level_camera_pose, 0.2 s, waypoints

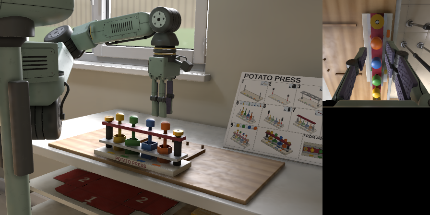R 14 199 981, 2 100 0, -57 1 -82, 36. Base. Camera 1184, 1 19 98, 100 -3 0
R504550495502600500443501418036 B500500500

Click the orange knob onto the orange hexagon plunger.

R497531500500600500443500418060
